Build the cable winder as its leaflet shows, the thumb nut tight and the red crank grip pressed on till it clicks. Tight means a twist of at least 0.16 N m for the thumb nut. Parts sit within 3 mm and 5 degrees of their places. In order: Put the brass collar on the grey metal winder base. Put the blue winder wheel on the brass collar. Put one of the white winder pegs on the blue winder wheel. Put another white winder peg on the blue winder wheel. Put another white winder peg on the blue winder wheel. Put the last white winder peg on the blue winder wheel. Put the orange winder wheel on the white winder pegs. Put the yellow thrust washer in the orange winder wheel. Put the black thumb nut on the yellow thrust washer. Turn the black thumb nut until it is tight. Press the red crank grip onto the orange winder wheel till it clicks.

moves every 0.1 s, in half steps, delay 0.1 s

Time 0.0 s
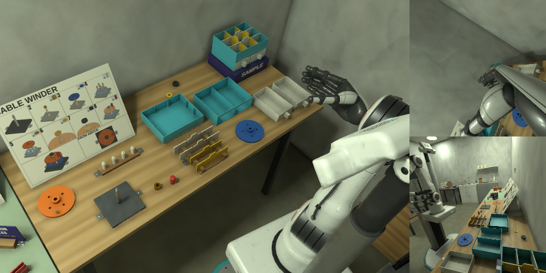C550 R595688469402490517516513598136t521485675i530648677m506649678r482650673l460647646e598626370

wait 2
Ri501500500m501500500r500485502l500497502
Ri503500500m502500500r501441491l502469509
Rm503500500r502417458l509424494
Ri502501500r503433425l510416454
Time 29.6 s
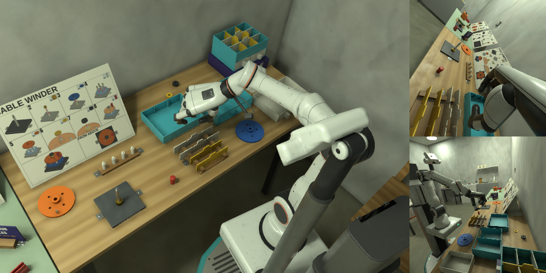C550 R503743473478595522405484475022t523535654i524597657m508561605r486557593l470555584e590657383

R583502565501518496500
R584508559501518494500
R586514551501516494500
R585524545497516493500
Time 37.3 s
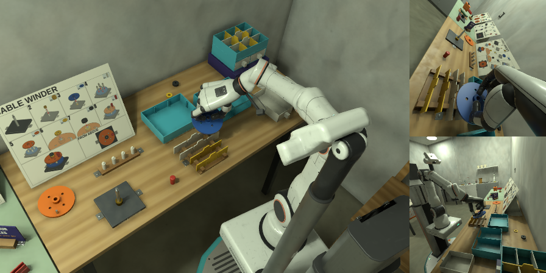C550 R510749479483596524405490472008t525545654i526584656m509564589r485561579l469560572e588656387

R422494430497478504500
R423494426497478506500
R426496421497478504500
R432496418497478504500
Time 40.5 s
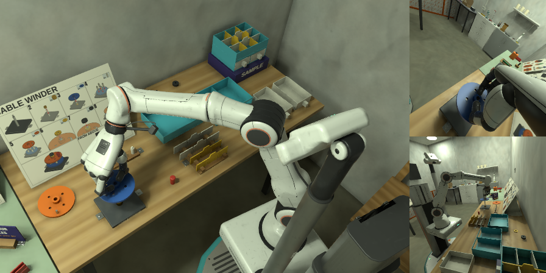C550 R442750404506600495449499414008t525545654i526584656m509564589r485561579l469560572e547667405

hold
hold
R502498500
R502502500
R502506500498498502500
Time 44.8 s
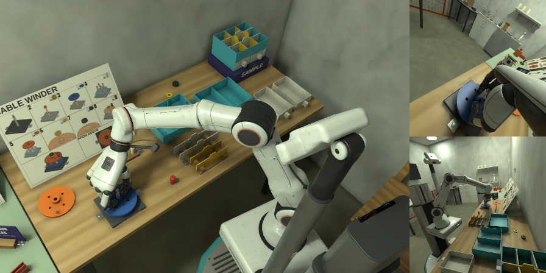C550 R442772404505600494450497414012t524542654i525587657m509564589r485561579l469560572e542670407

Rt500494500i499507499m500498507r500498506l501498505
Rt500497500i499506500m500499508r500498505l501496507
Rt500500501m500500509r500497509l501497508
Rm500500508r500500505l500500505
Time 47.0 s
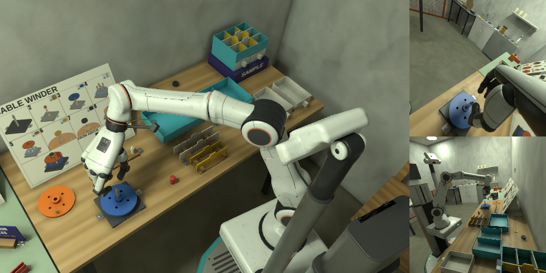C550 R442748404505600494450497414018t524539655i524595658m509562605r486557593l470555585e547667405

Rt500462521i497543518
Rt500456511i500536508
Rt498469501i502524498
hold
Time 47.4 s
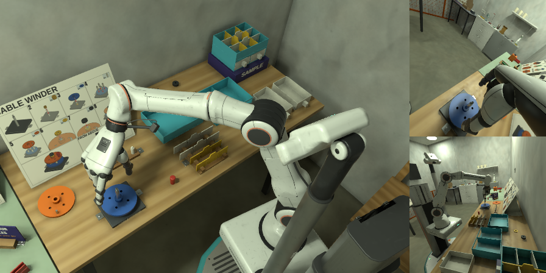C550 R442748404505600494450497414092t523489677i521644678m509562605r486557593l470555585e547667405

Rt498495499i500505499
hold
hold
R503494507501500504500t500506501i500497501
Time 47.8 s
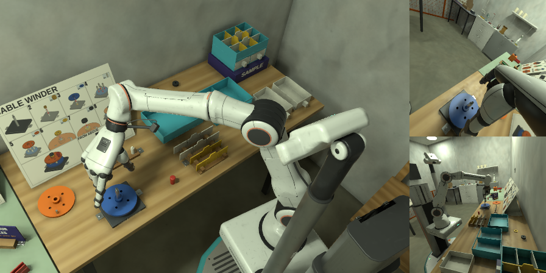C550 R442748404505600494450497414099t521484675i522647677m509562605r486557593l470555585e547667405

R505490515503498507500t500511501i500493501
R509488528506498511500t500514501i500488501
R510488541507498518500i500491500
R516488556510498524500i500494499
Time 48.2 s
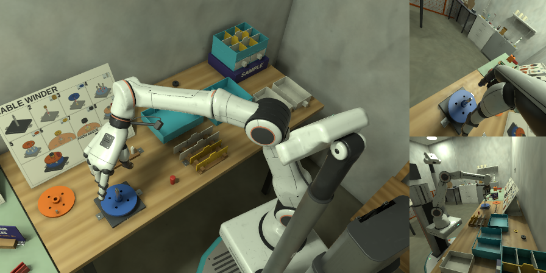C550 R442746409498600497451496413080t522497677i522634680m509562605r486557593l470555585e549666405

R517490570513496527500i500493499
R519494581515496527500t500502498i500490499
R518500585516496523500t500509500i500490500
R518506587515496519500t500512500i500488500
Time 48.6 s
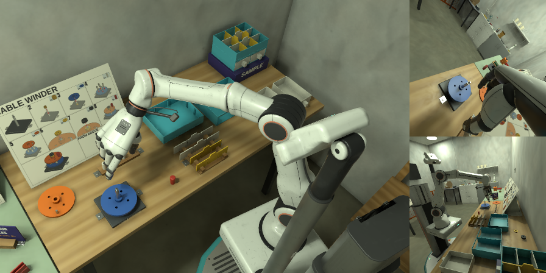C550 R444745428476597506455495411067t522504677i522622678m509562605r486557593l470555585e559662406

R516516589511496516500t500512500i500487500
R514528588506494511500t500511500i500488500
R512538584503494505500t500511500i500488500
R510544573502496502500t500510500i500488500
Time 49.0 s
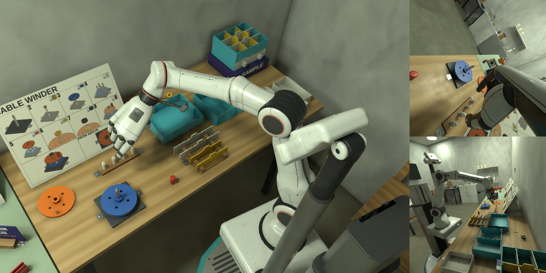C550 R446751448466594510459495409043t522519677i522606678m509562605r486557593l470555585e557665414

R510546555500498502500t500510500i500488500
R509542538500498502500t500510500i500488500
R505532525t500511500i500489500
R504518513t500511500i500495500
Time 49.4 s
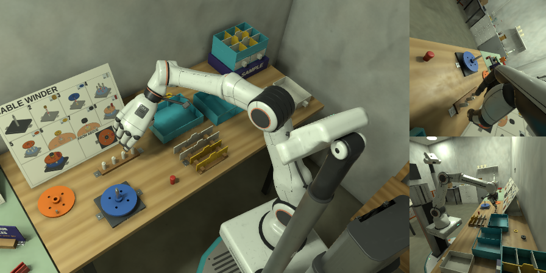C550 R447759457465593508461493408025t522531677i522592678m509562605r486557593l470555585e554668420

R503510505t500511500i500497500
Rt500500499i500497499
Rt500505498i501492498m500500498r500500499l500500498
Rt500504500i499500500m499500501r500500501l501500500
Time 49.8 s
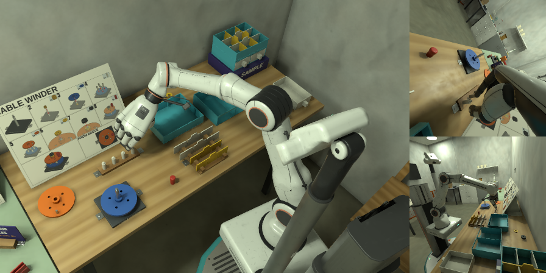C550 R447762458465593509460494408014t522539676i522587678m509562605r486557593l470555584e553669421

Rt499503501i499503501r500500501l500500501
Rt499502501l500500501
Rt500503499i501497499m500500499r500500499
R504502501500498500500t500502500i500501500m500500499r501500500
R504506501i500501500r501500500
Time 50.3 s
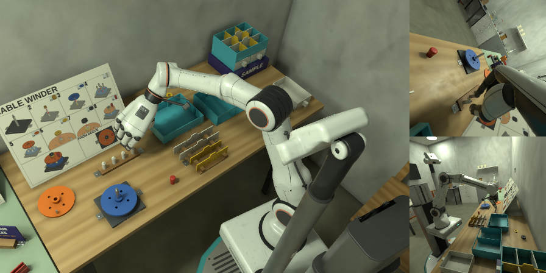C550 R447762458465593509461494408007t521545676i523585678m509562605r486557593l470555585e552669421

R502514498m500500501r500500501
R502520498r499500500
R502524498
R502522500
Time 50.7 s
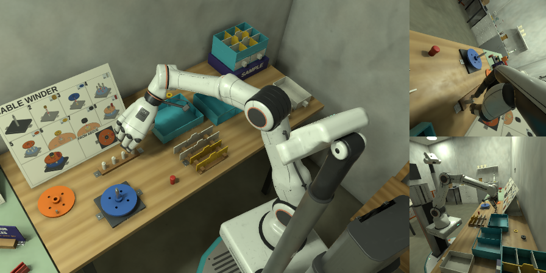C550 R447765458465593509461494408008t521545677i522587678m509562606r486557594l470555585e552670422

R502518498
R504510499
R504504499
hold
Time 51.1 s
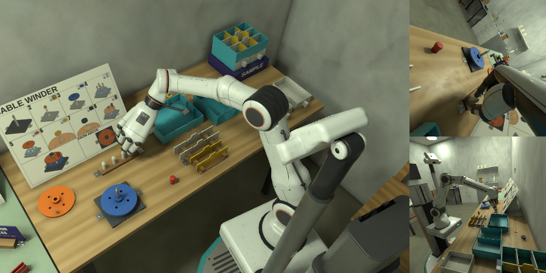C550 R447769458465593509461494408008t521545677i522587678m509562606r486557594l470555585e551671423

hold
hold
Rt500505500i500496500
hold
Rt500505500i500496500
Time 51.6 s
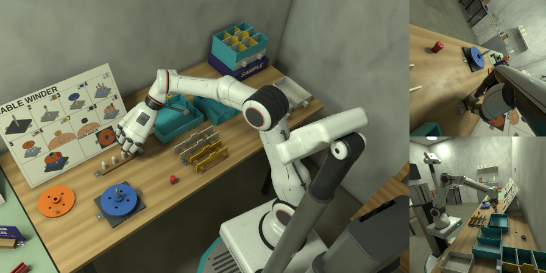C550 R447770458465593509461494408003t521549677i522584678m509562606r486557594l470555585e551671423

Rt500505500i500496500
Rt500501500i500499500
Rt501505498i501495498m500500498r500500499l501500499
Rt501511496i502489496m500499495r500500496l501500496
